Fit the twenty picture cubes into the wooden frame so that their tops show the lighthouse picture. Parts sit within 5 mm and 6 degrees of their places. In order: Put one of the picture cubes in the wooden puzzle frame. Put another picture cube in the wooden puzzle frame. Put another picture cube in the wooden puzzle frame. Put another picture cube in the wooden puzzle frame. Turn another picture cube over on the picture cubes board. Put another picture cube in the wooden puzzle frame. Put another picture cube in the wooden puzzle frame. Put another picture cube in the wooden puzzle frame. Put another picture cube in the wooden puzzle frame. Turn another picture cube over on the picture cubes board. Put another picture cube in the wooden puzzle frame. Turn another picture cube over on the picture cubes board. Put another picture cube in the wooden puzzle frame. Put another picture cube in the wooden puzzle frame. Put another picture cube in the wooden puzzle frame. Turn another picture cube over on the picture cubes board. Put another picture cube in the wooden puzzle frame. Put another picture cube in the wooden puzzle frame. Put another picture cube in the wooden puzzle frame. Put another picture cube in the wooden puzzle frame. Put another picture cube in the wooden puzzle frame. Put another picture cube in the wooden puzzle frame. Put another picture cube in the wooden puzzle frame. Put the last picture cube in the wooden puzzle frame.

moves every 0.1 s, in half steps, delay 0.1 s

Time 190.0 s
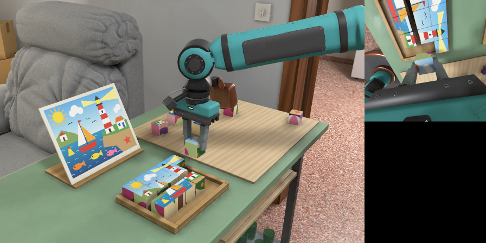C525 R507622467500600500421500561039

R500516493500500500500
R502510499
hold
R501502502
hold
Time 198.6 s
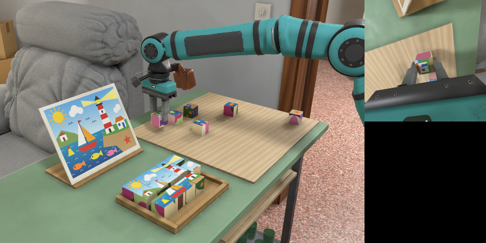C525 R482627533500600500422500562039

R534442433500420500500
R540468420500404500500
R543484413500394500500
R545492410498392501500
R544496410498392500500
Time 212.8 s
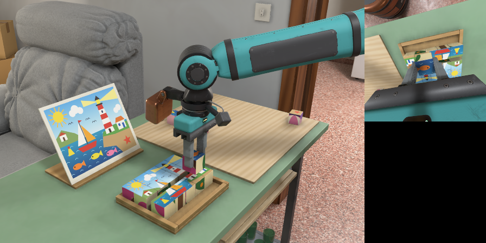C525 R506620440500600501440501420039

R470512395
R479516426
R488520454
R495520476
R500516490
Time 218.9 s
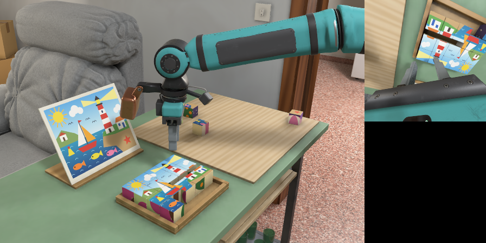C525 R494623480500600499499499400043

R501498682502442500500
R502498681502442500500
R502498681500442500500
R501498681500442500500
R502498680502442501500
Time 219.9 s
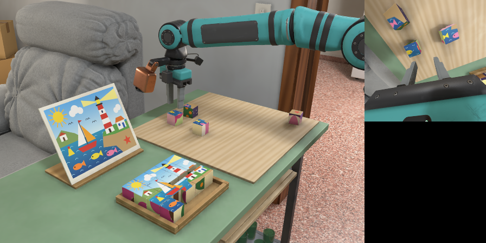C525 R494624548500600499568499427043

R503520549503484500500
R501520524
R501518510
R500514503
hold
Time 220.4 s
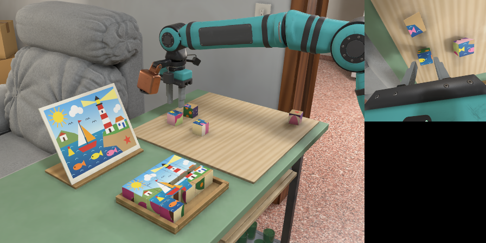C525 R494628555500600500573500432043

R501504499
hold
hold
hold
R503510500500500500519
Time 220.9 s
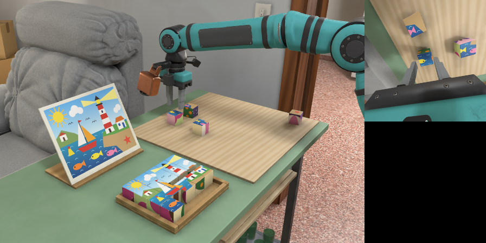C525 R494629555500600500573500432043

R503526500
R503544500
R501554499
R501546499
R501532499
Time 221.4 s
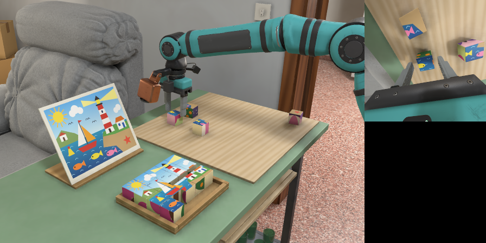C525 R494637555500600500573500432062

R501516499
hold
hold
hold
hold
R503496500500500500472
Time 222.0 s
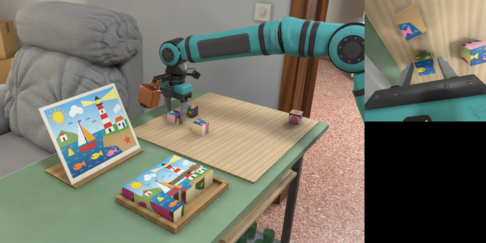C525 R494639555500600500573500432062

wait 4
R501498499500500500494
hold
hold
R500492500
R500484500
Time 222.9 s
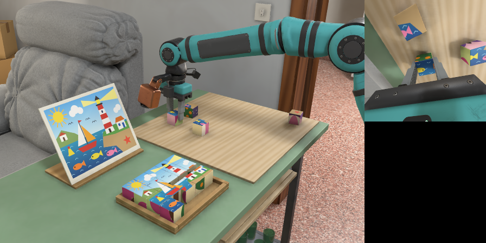C525 R494639555500600500573500432039

R501462499
R502432493500502500500
R505408473500508500500
R508400444500518500500
R513414406500532500500
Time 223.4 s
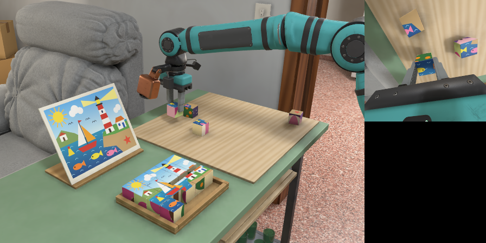C525 R494627552500600500571500429039

R516442368500546500500
R520468342500554500500
R522486328499560502500
R523492323499562502500
R522496322499562502500
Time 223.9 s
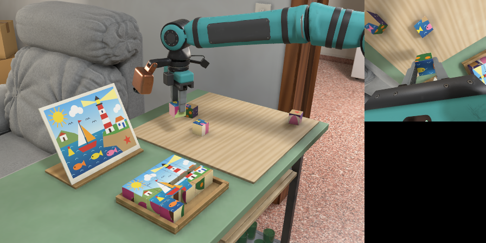C525 R497620522500600500541500409039

R524496320500562500500
R524498320498562499500
R523498320498562500500
R523498321498562502500
R523496321500562502500
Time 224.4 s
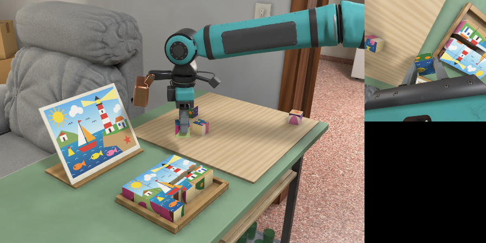C525 R501620486500600500498500400039

R523496322500562502500
R524496323498562500500
R523498324498562500500
R522500338498558501500
R520506355498550501500
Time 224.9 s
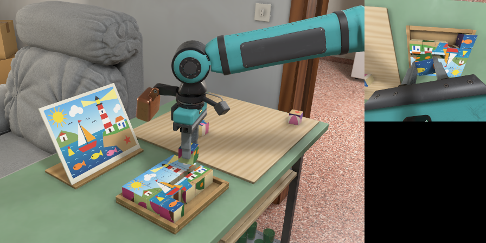C525 R506620450500600501457501410039

R516510386498540501500
R512516420497528499500
R506520451497518499500
R504520475
R503516490
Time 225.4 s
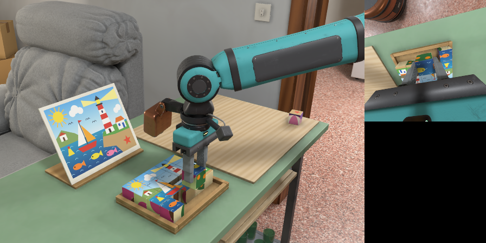C525 R507623434500600500440500420039

R503512498
R502508499
hold
hold
R503498500
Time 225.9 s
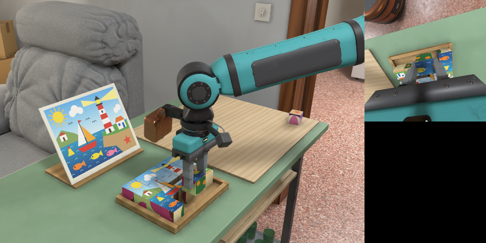C525 R507626433500600500439500421039

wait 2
R503506500
R503516500
R503532500
R503542500
R503542500
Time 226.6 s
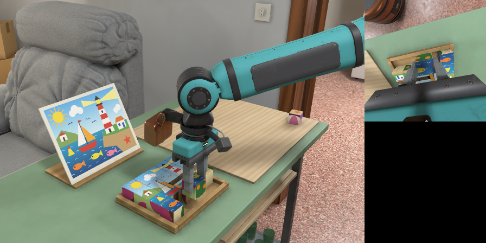C525 R507630433500600500439500420039

R501534502
R498520504
R492508509
R488502511
R487498513
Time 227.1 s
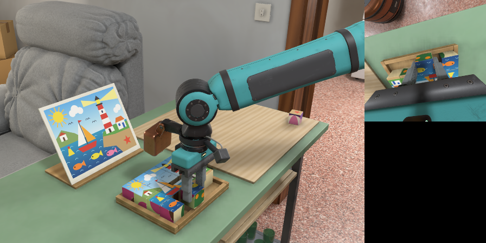C525 R506635434500600499439500420039

R490498510
R493498508
R498500504
R500504503
R500512500
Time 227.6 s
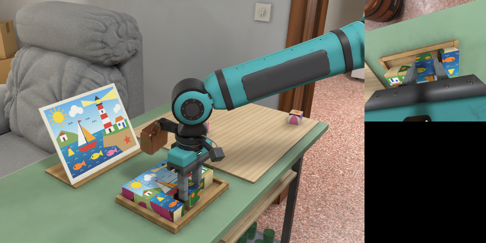C525 R504635436500600500439500420039

R502518499
R499518496
R497512492
R496506491
R497500492
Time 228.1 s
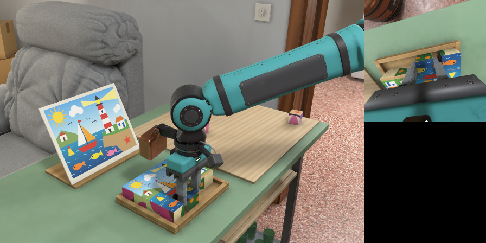C525 R504639435500600500439500420039

R499498496
hold
hold
R502498499500500500510
R502496499500500500504
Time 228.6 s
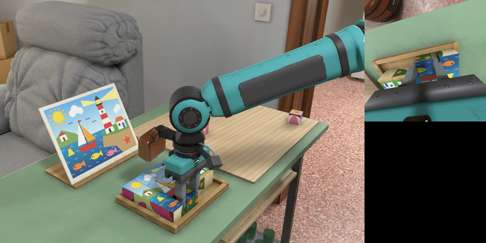C525 R503639434500600500439500421048

hold
R500488500
R501476502
R502446503
R504422505501502502500
